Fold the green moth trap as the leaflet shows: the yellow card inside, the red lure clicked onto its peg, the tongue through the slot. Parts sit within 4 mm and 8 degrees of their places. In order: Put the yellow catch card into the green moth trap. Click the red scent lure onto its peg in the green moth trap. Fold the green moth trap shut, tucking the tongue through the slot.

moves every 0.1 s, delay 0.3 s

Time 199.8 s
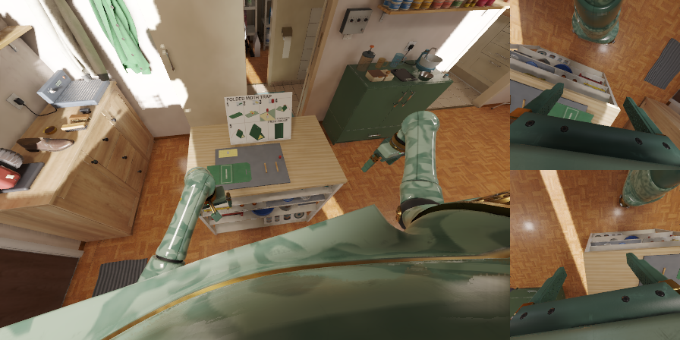C558 R623645347500600499405500470110e597598281 L462662308501600499404501471110e443612239

hold
B501501499
B505503498
B509506496
B514509493
R498499501 B518512491
B522514489
B525516487
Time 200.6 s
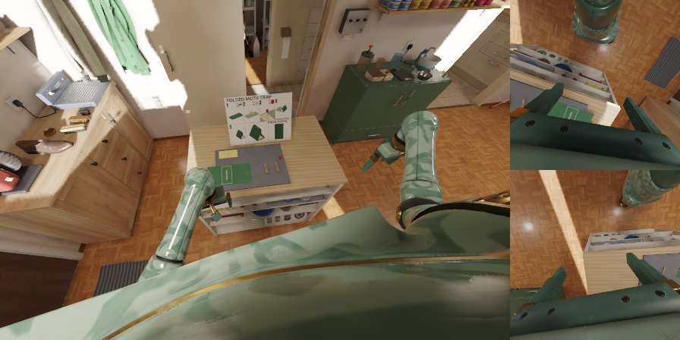C558 R623645347500600500405500470110e597598281 L462662309501600500404501471110e443612239

B528517486
B530518485
B531520484
B532520484
B531520485
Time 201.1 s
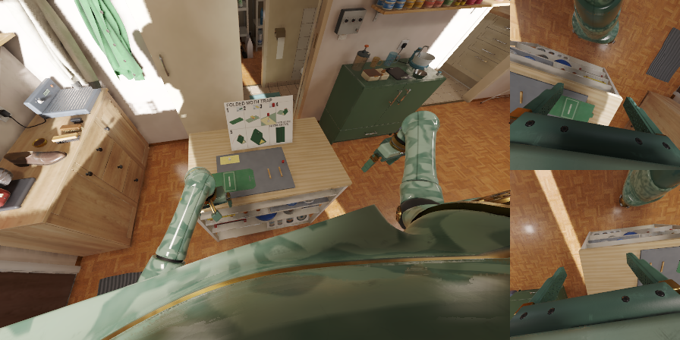C558 R623645347500600500405500470110e596598281 L462662309501600500404501471110e443612239

B530519485
B529518485
B526516487
B523515489
B519513490
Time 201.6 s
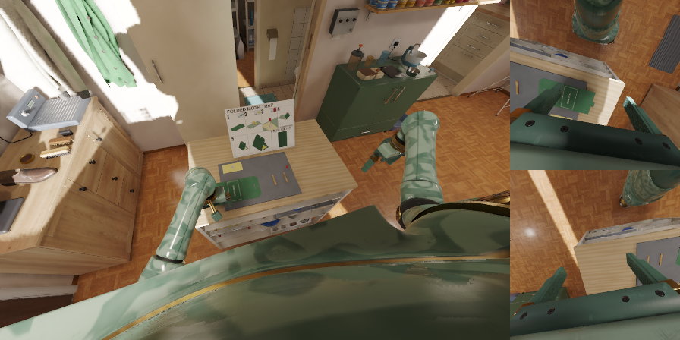C558 R623645347500600499405500470110e598598280 L462662309501600499404501471110e445612238

B515510492
B511506495
B506503497
hold
hold
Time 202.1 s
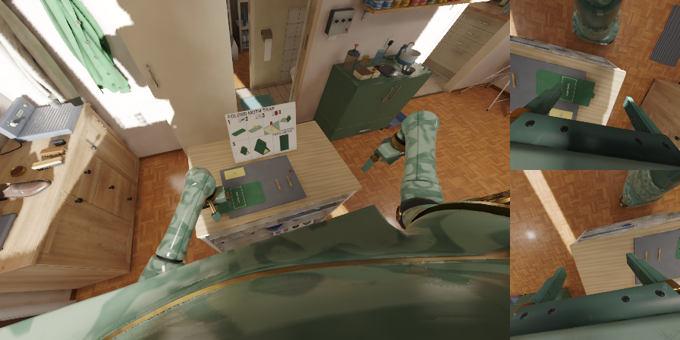C558 R623645347500600499405500470110e598598281 L462662308501600499404501471110e444612238

L500499498
hold
hold
hold
hold
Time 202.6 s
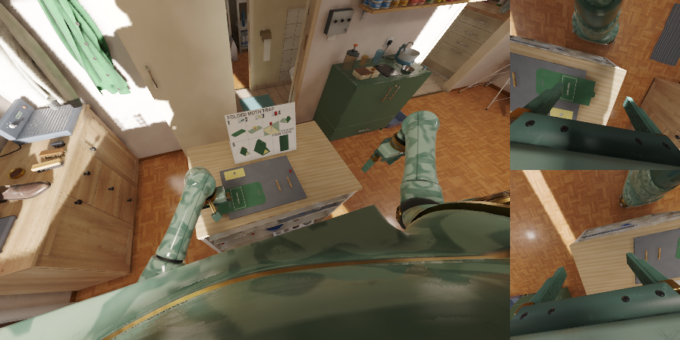C558 R623645347500600499405500470110e596598281 L462662309501600500404501471110e443612239

hold
hold
hold
Le493500502
Le478498506
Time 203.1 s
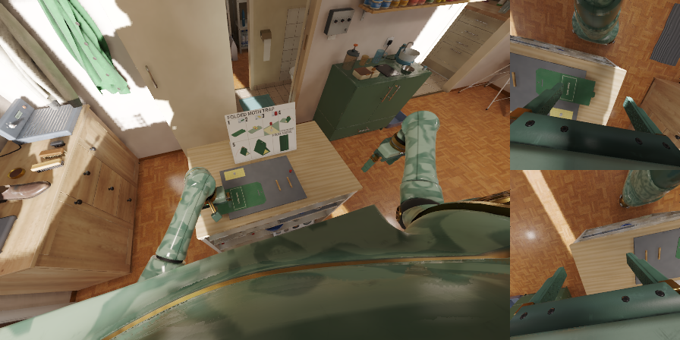C558 R623645347500600499405500470110e597598281 L462662308501600499404501471110e443612239

L500499500e467495511
Le464492514
Le464489516
L500500500e465486518
L500500501500500499500e468484520
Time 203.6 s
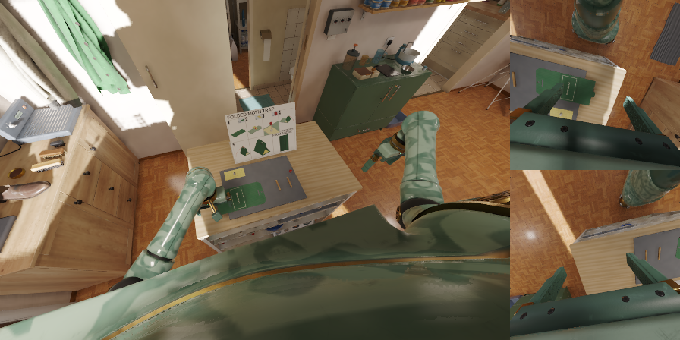C558 R623645347500600499405500470110e596598281 L462662308500600500404500471110e435611242

L500500500e473484518
Le484489511
hold
hold
R481491502500500500495 L498488503500506500496
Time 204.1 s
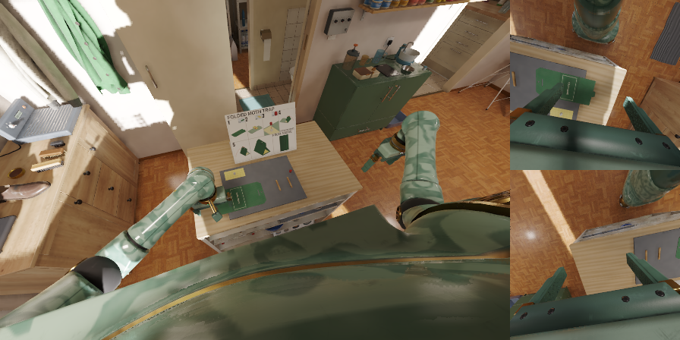C558 R623645347500600499405500470110e597598281 L462662308500600500404500471110e418604251

R461482505500500500489 L495477507500513500492
R452478507 L493473509500515500500
R452478508500500500495e482507507 L492474509500515500496
R453478508e499499505 L494474509500515500500
R454478508500500500495e517489504 L496474509499515500496
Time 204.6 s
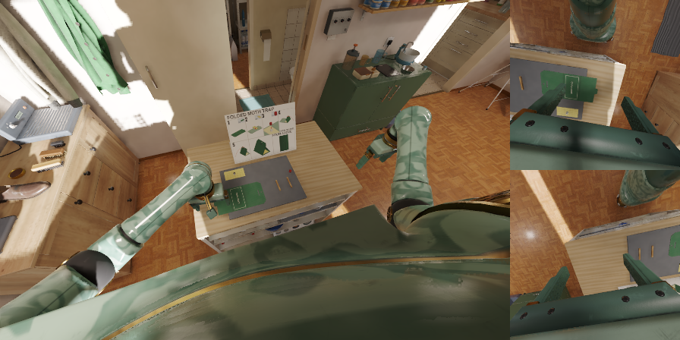C558 R612640349500600500405500470099e592600282 L460656310501600500402501483102e415601254

R454478507e528480507 L496473508499515501500
R453479507500500501495e530474513 L495474508500515501496
R452478507e527470520 L493474509500514500500
R451477506500500502494e520467526 L493474509500514500496
R451478506e510469529 L494474509500515500500
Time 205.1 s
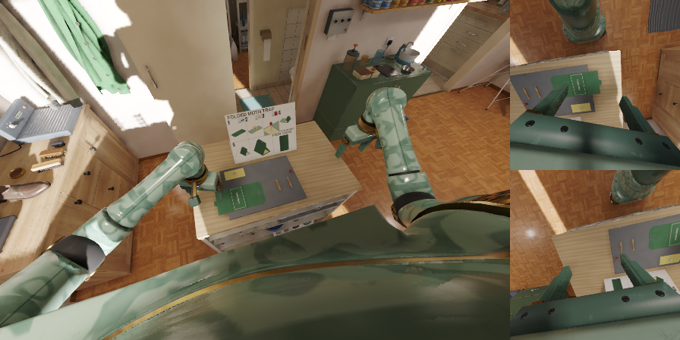C558 R586629353501600500405501470084e595597285 L457641315500600500401500511090e410595260

R453478506500500502495 L495474508499515500496
R453478506e489481530 L495474508499515500500
R452478507500500501495e484481531 L494473508500515500496
R452478507 L494473509500514500500
R452477506500500501494e477481530 L494474509500514500496
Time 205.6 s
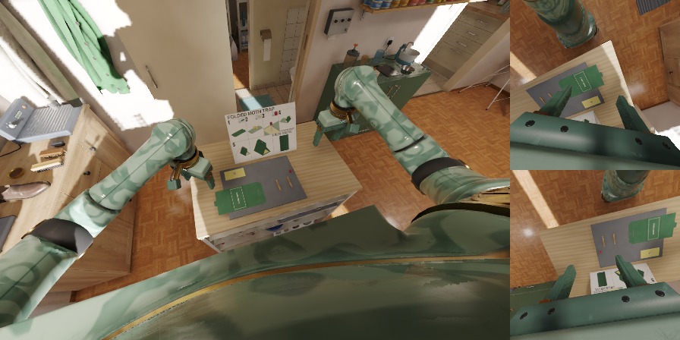C558 R561617356501600500405500470073e602582299 L454627320501600499408501539082e407587267

R452477506e474481528 L494474508500515500500
R453478506500500501495e470482526 L494474508500515500496
R453478505e469479525 L494474508500514501500
R453478505501499501495e467479523 L494474508500514501496e493475512
R453478506e463482520 L495473508500515500500e491471511
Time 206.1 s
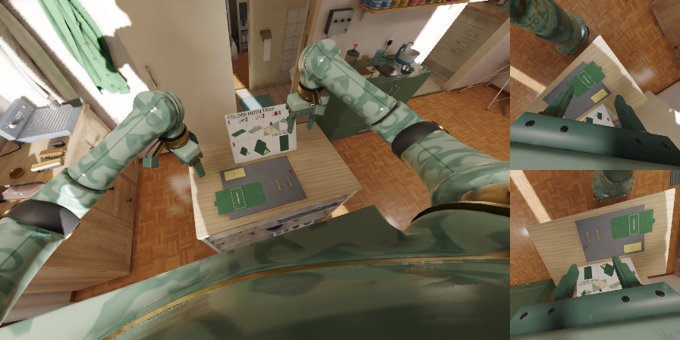C558 R535606360501600499405500470057e591572315 L451612325501600500423501563070e404578273

R453478506500500501495e459483517 L494473508500515500496e493472510
R453478506e459478515 L494474508500515500500e496476508
R453478505500500501494e460475512 L495474508500515500496e497476508
R454478505 L495473508500514500500e497475507
R454479505501500501495 L495473508500514500496e497475506
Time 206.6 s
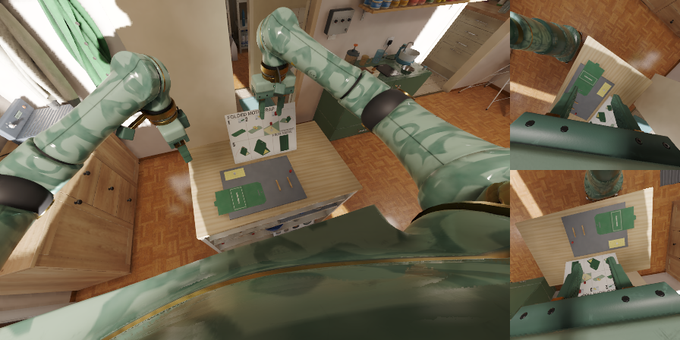C558 R510594364501600499405500470047e571561327 L448598330500600500443500582062e401565279

R453479505 L494473508500515500500e499477506
R456480505 L495476507500514500500e500479505
R473487503 L497485504500508500500
L499494501
hold
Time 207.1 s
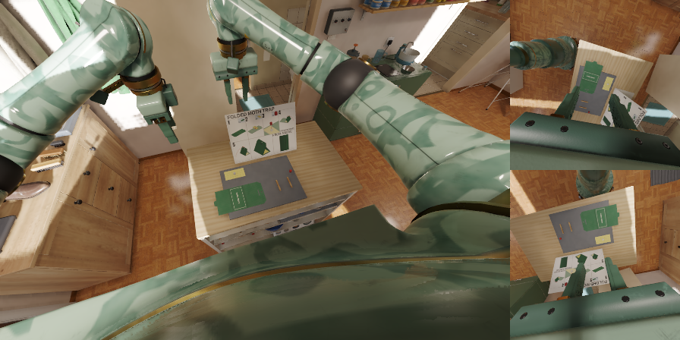C558 R484583367500600499405500470036e546548331 L445584335500600500469500595054e399551283

R503500500500500500500
hold
hold
hold
hold
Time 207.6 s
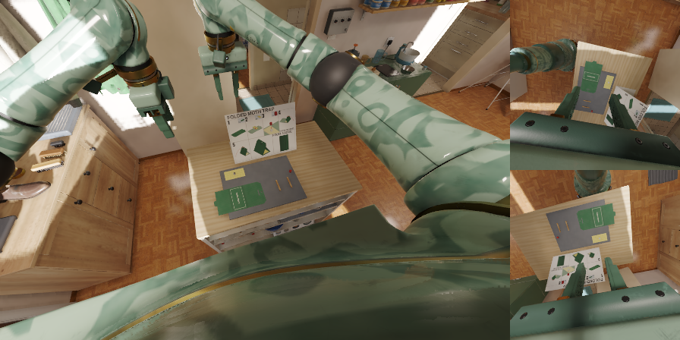C558 R480581368500600500405500470036e538545330 L444581336500600500473500596054e399548283

R501500499 L501501500
R501503500e502500501 L501503500e499498500
R500506500e503502502 L501506499e497497499
R500510500e503505502 L499510499e496500499
R500513499e503509501 L499513499e496504499
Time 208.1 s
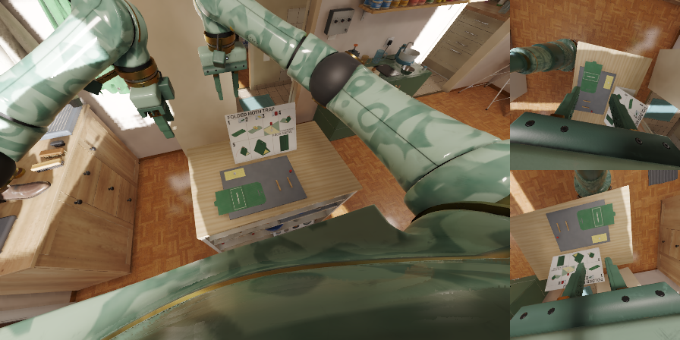C558 R480581368500600500405500470036e538545330 L444582336500600500473500596054e399548284

R500516499e503512501 L500516499e497508499
R500519499e502515501 L501519500e498512499
R500522499e502518501 L501523500e498515499
R500525500e503520501 L500525500e498517499
R500526500e503521501 L500525499e498519499
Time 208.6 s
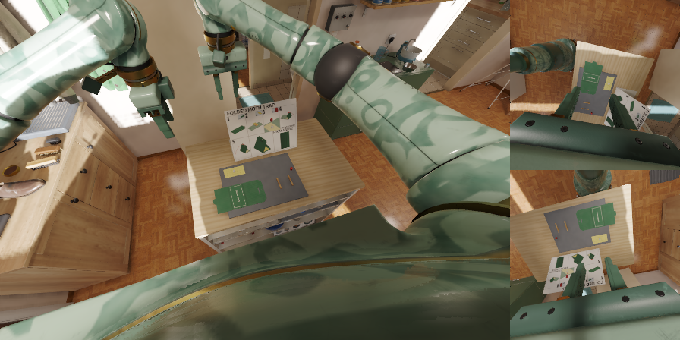C558 R480581368500600500405500470036e540541330 L444581336500600500473500596054e398542283

R500523500e502520501 L500523499e498518499
R501522499e502520501 L500522499e498518500
R500522499e502521501 L500522499e499519500
R500522499e501521501 L501522499e499519500
R500521499e501520501 L500522500e499518500
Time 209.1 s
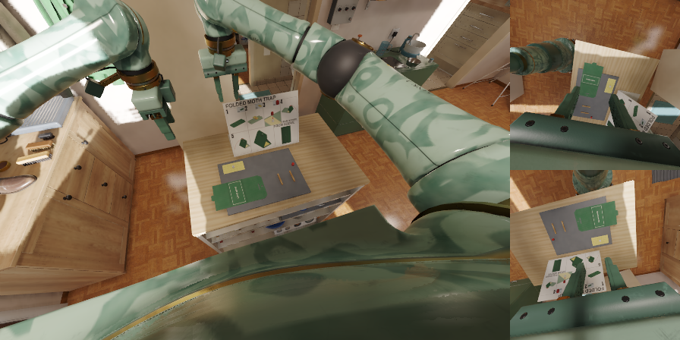C558 R480583368500600500405500470036e540540330 L444583335500600500473500596054e397539283

R500519500e502518501 L500520500e499517500
R500520500e501519501 L500520499e499518500
R500520499e502519501 L501520499e499517500
R500519499e502518502 L501519500e499517501
R501521500e502519502 L500520500e499519501
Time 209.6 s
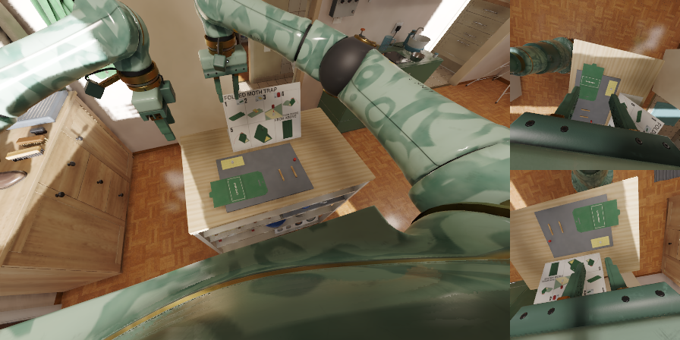C558 R480583367500600500405500470036e541539330 L444583335500600500473500596054e396537282

R500523500e502521502 L500522499e498520501
R500523500e501522502 L500523499e498520501
R500522499e502522502 L500523500e498520501
R500520499e502520502 L500521500e498519501
R500521500e502520502 L500521499e498519501
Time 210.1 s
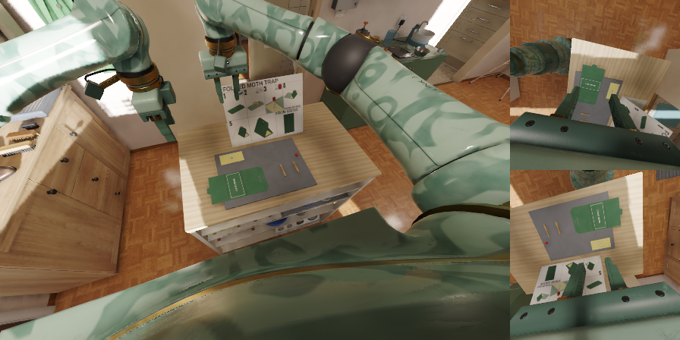C558 R480583366500600500405500470036e542538330 L445583334500600500473500596054e396535282

R500522500e502520503 L500522499e498520501
R500523499e502521503 L500522500e498520502
R500522499e502521503 L500521500e498519502
R500521500e502520503 L500521499e498519502
R500520500e502519503 L500521499e498519502
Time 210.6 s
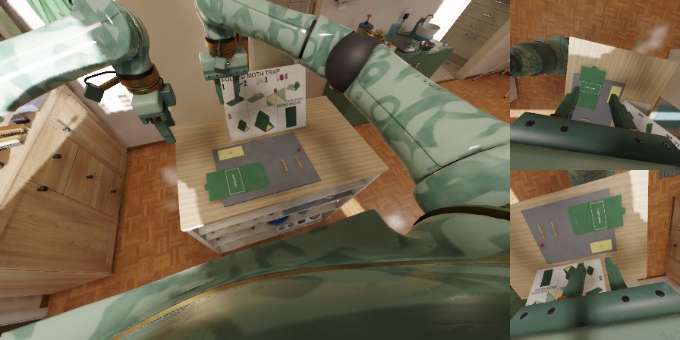C558 R481583365500600500405500470036e543537330 L445583333500600500473500596054e395534281

R501520499e502519503 L500520499e498519502
R501517499e502516503 L501517500e498515502
R500518500e502516503 L501518500e498515502
R500519500e502517504 L501519499e498517502
R500518499e502518504 L500519499e497518502
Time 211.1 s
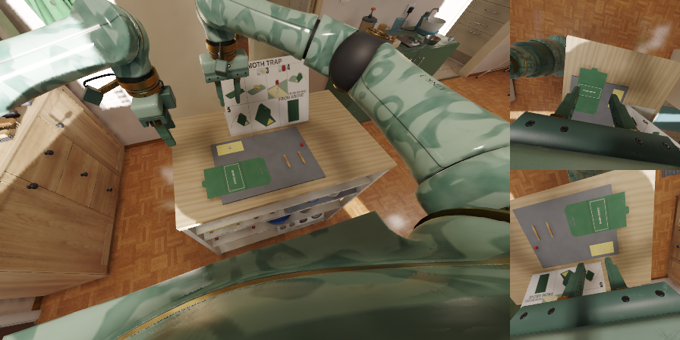C558 R481583363500600500405500470036e545537330 L446584331500600500473500596054e395534280

R500518499e502517504 L500518500e498517502
R500518499e502516504 L500517500e498515502
R500517499e502515504 L500517499e497515502
R500517500e503515505 L500518499e497516502
R501517500e503515505 L500517499e497515503
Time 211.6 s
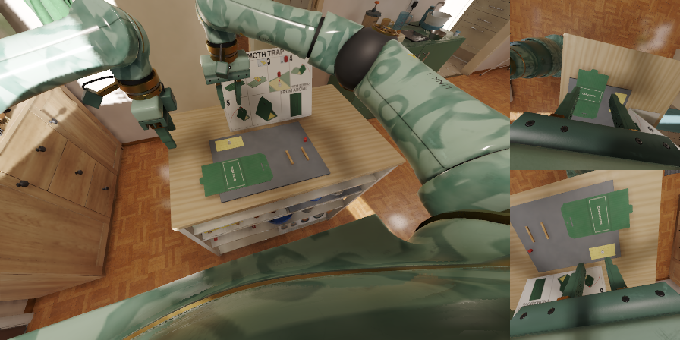C558 R482583360500600500405500470036e547535330 L447583329500600500473500596054e394532279

R501515499e503514505 L500515500e497514503
R500511499e502510504 L500511500e498510502
R500507499e501505502 L501507499e499505502
Re501500501 L501503498e499500500
hold
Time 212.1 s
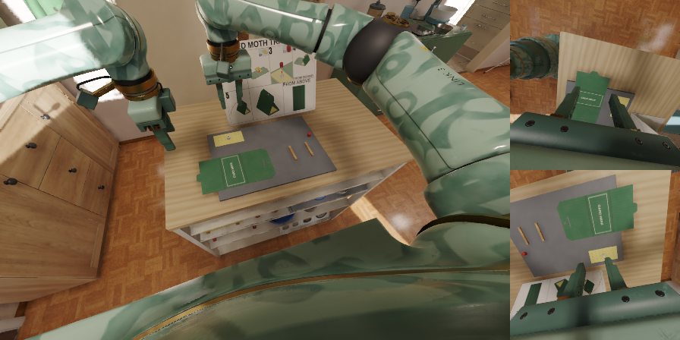C558 R483581357500600500405500470036e549533329 L447581325500600500473500596054e394529277

hold
L500500500
hold
hold
R500502499 L500502500
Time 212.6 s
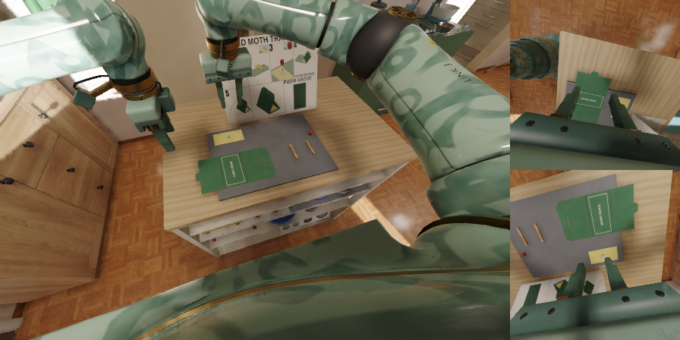C558 R483580357500600500405500470036e550531329 L448581325500600500472500596054e393528277

R500509499e501502501 L500508500e499503501
R500517500e502506503 L500517500e498508502
R500523501e502513505 L500523500e497514503
R500524501e502516506 L500524500499500499500e497517504
R500523500e502516506 L500523500e497518504
R500520499e502515505 L500521499e497517504
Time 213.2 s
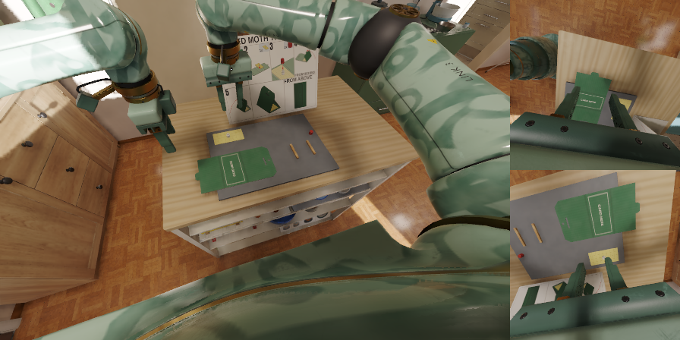C558 R483582356500600500405500470036e551530329 L448582324500600500473500596054e393527277

R500516499e502513505 L500516499e497514504
R500516499e502512505 L500516499e497514504
R500515499e502510505 L500515499e497512504
R501507499e502505504 L500508499501500501500e498506503
Re502500501 Le499500501
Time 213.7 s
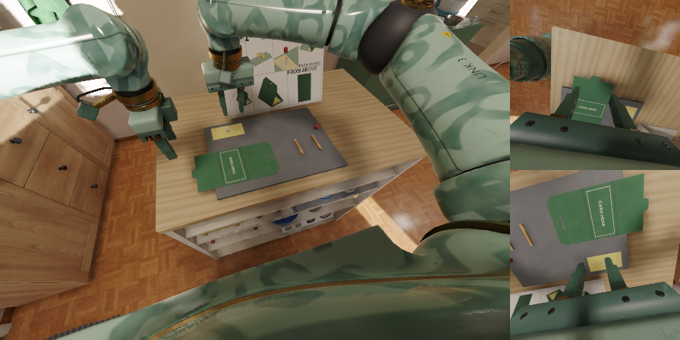C558 R485583352500600500405500470036e553527328 L449583320501600499473501596054e393525274

L501498499
R500499498500499500500
hold
hold
R496510507
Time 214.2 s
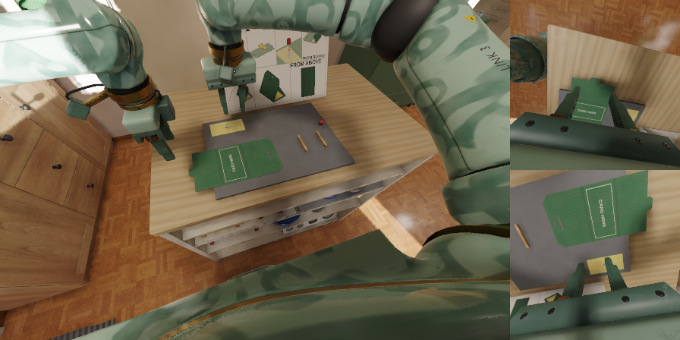C558 R486579349500600500404500470036e555523327 L450580317500600500473500596054e393521273

R489525516
R485535523
R484537525
R485536525
R484535526
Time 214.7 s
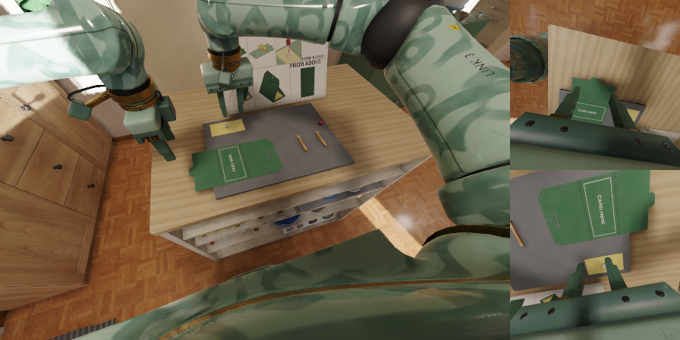C558 R483585353500600499405500470036e551527328 L450580317500600500473500596054e393521273

R487526519
R494512508
hold
R501499500
hold
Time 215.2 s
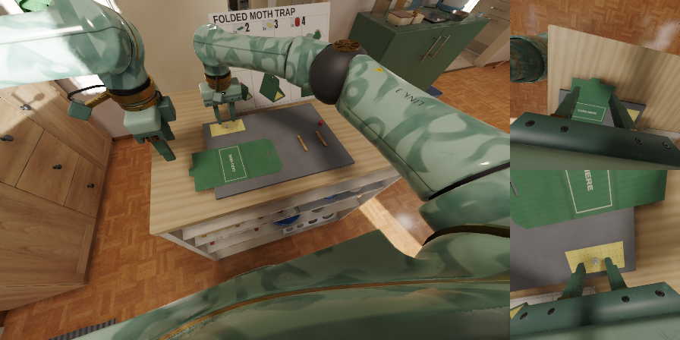C558 R476602365501600499405500469036e534540324 L450580317500600500473500596054e393521273

hold
R500506500500501500497
R501511500500501500494
R501513500
R500511500
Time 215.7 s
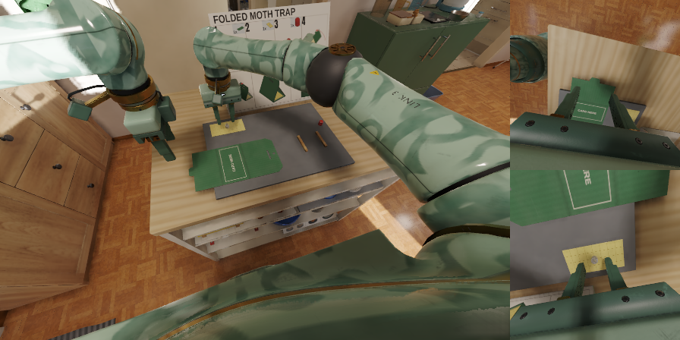C558 R475604366500600500405500469036e534541324 L450580317500600500473500596054e393521273

R500507500
hold
hold
R500499499500500501479
hold
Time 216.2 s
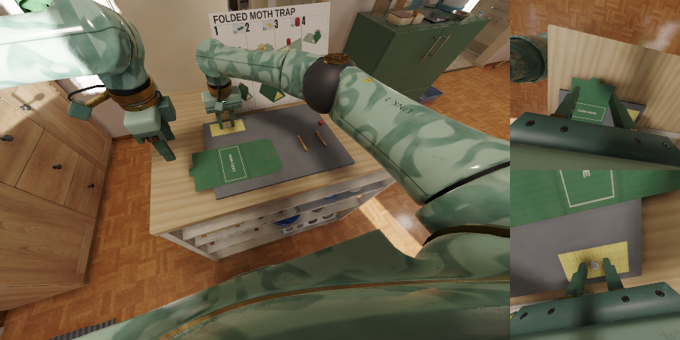C558 R475610366500600500405500470030e533544324 L450580317500600500473500596054e393521273

R500499499500500500500
hold
R500500500
hold
hold
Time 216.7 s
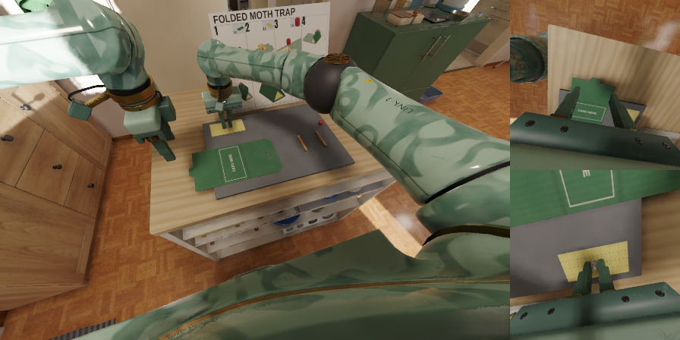C558 R475610366500600500405499470013e533544324 L450580317500600500473500596054e393521273

R501484496500498500500
R501471493500494500500
R503477490500489500500
R503491487500484500500
R503498486500482500500
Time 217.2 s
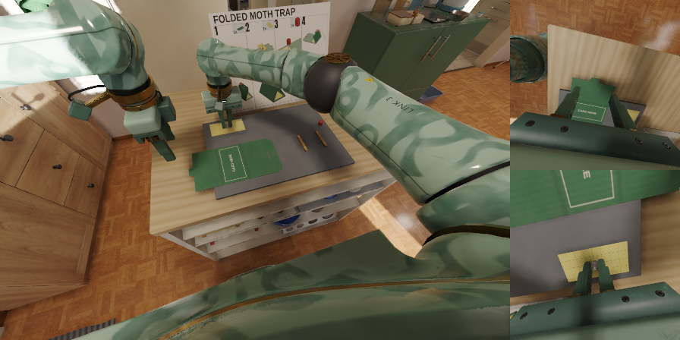C558 R475607365500600500405500469013e534543324 L450580317500600500473500596054e393521273

R503499485500482499500
R503500485500482499500
R503500485500482500500e509498502
R503500485499482500500
R503499485500482499500
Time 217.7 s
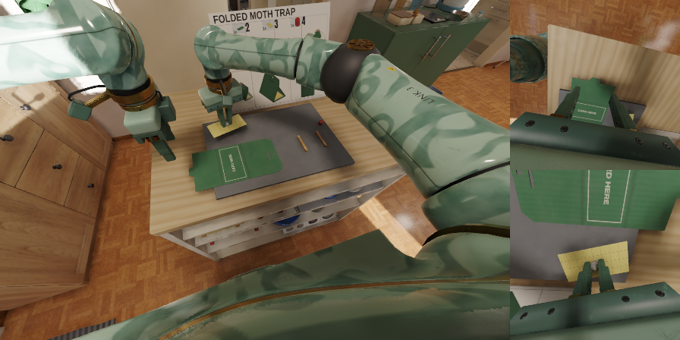C558 R477601359500600500418500443013e541540326 L450580317500600500473500596054e393521273

R503500484500482499500
R503500484500482500500
R503500485500482500500
R502499485500482500500
R502499485499482499500
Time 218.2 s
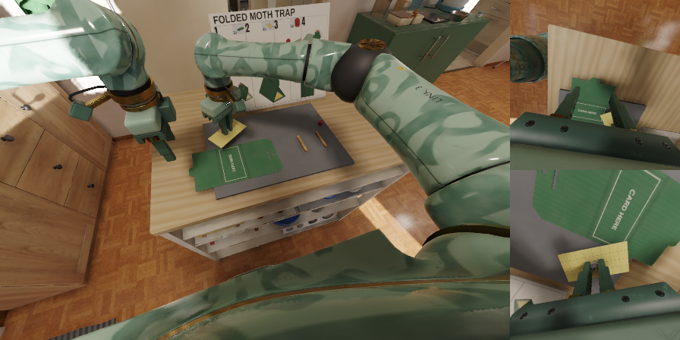C558 R478602352500600500439500421013e546540327 L450581317500600500473500596054e393521273

R503500485499482499500
R503501485500483500500
R503500484500483500500
R503499484500482500500
R503500485500482499500
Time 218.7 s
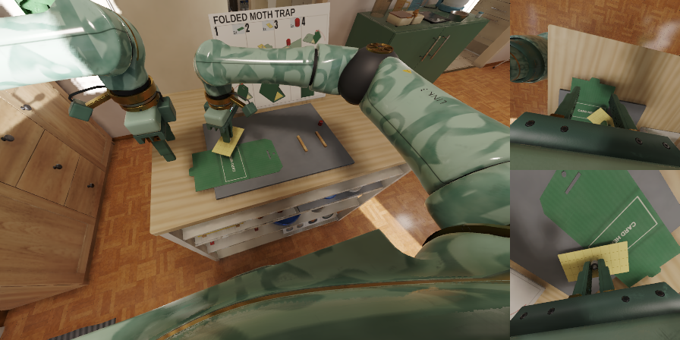C558 R479602344500600500470500405013e550542328 L450581317500600500473500596054e393521273

R503500485500482499500
R503501485500482500500
R503504481500482500500
R504507479500484500500
R503504486500490500500
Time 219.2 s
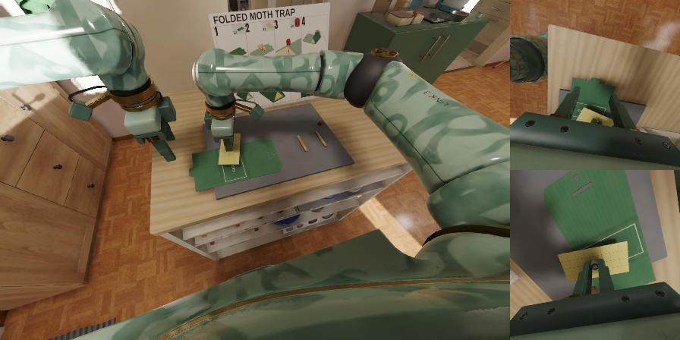C558 R481602334500600500507500400013e553544328 L450581317500600500473500596054e393521273

R501501495
hold
hold
R500508499
R500515498500501499500
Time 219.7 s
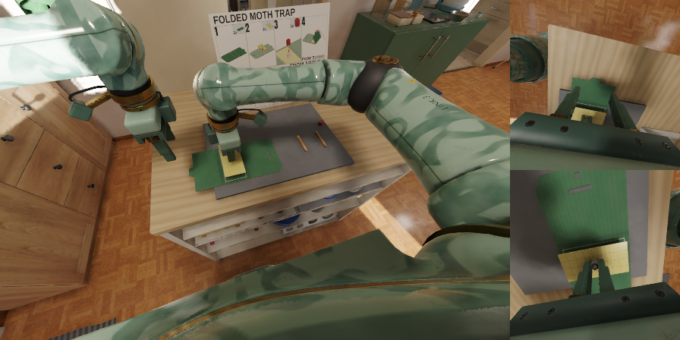C558 R482604327499600500530500404013e555546328 L450581317500600500473500596054e393521273

R500514498
R500509499
hold
hold
hold
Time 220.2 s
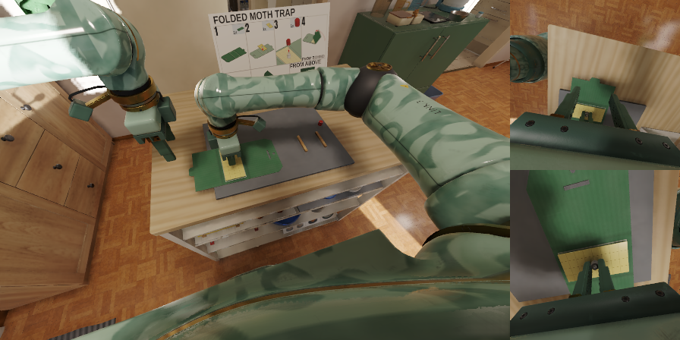C558 R482609326501600500529499404013e554549327 L450581317500600500473500596054e393521273

R500500500
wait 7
R500500500500500500519
hold
hold
R500499499
R500498499500500500506
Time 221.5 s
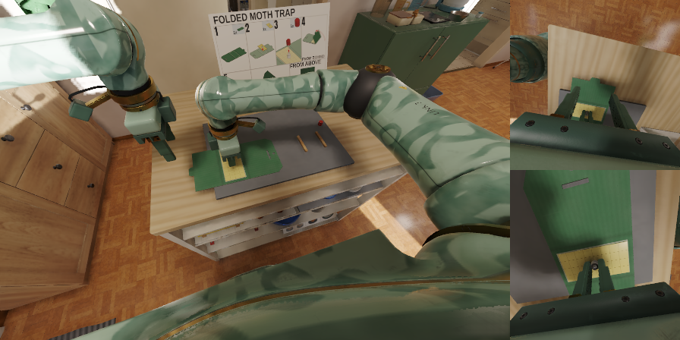C558 R482609327500600500529500404013e554550327 L450581317500600500473500596054e393521273

R506491503
R516479508
R529478515
R540489522
R546497525
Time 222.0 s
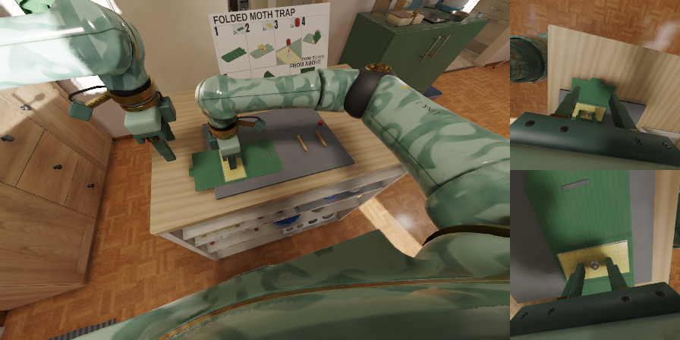C558 R482609327501600499529499404038e555549327 L450581317500600500473500596054e393521273

R548499526
R548499526
R548499526
R547499526
R547499526
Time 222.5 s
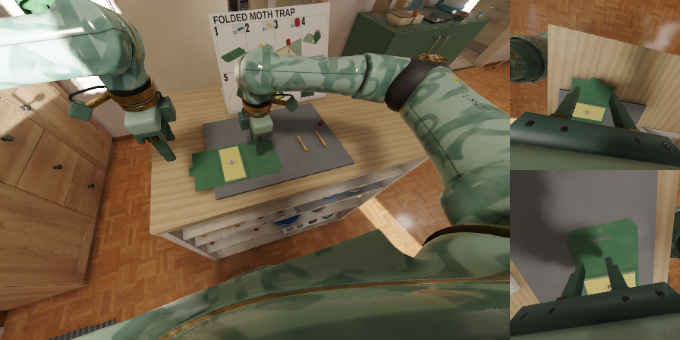C558 R501602337500600500529500404038e575545326 L450581317500600500473500596054e393521273

R548499525
R548499525
R547499526
R547499526
R547502525
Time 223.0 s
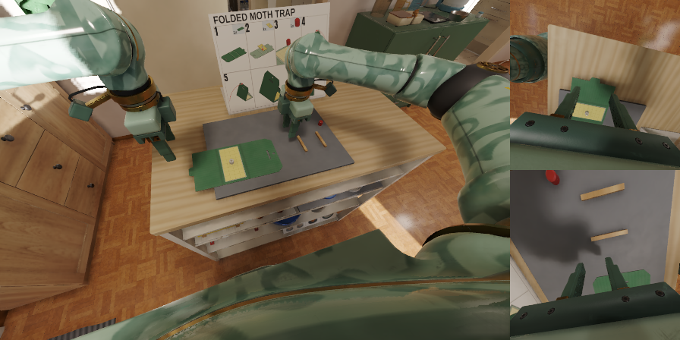C558 R530602353500600499529499404038e594545319 L450581317500600500473500596054e393521273

R547505525
R534505518
R515502507
R502499501501499499500
R499499500
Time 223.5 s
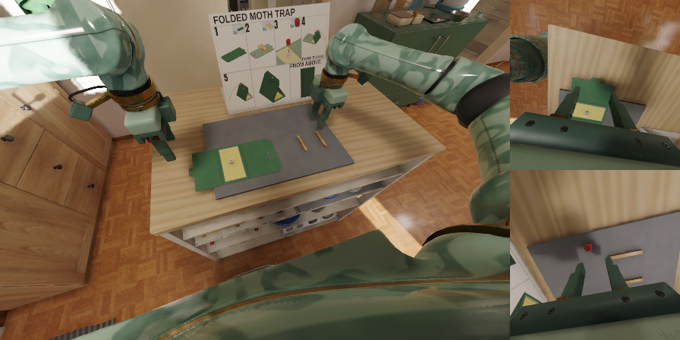C558 R553603366500600499529499404038e603546313 L450581317500600500473500596054e393521273

hold
R500500499500500500496
R499503499
R499509500500501501496
R499513501
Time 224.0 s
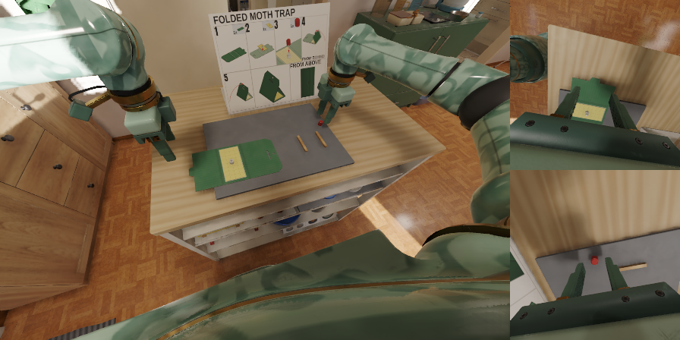C558 R560604370500600500530500405038e604546313 L450581317500600500473500596054e393521273

R499513501500500500500
R499508500
R500503499
hold
R501499499500500500478
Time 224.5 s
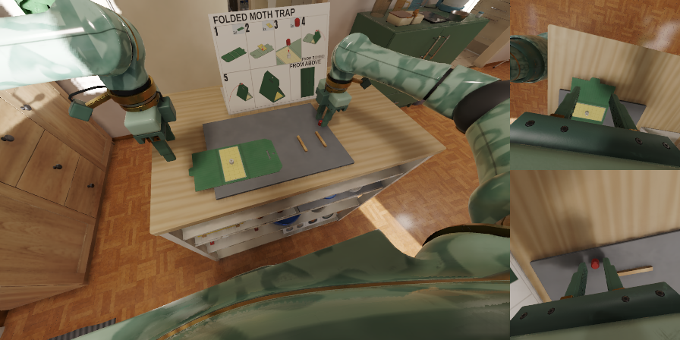C558 R559609370500600500529500404030e603548313 L450581317500600500473500596054e393521273

hold
hold
hold
hold
hold
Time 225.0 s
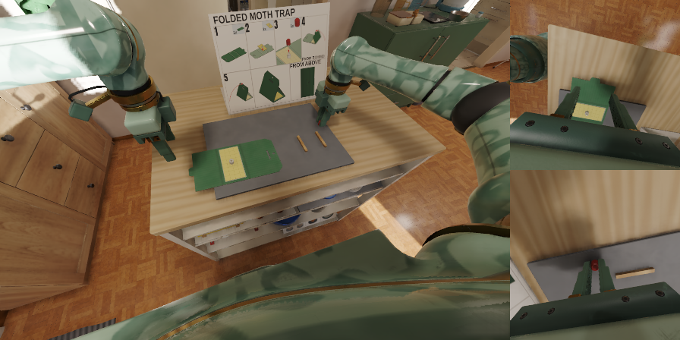C558 R559610370500600500529500404014e603549313 L450581317500600500473500596054e393521273

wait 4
R491484494
R480471488
R467478481
R457492475500500500500
R453499474
R452500474
R452499473
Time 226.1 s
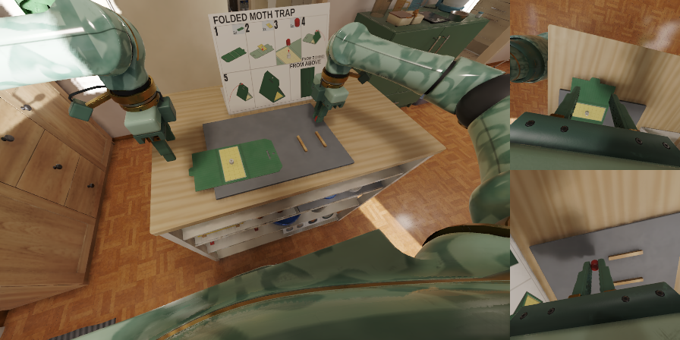C558 R551602366500600500529500404014e602546314 L450581317500600500473500596054e393521273

R452499472
R453500473
R453500474
R453499473
R453499473
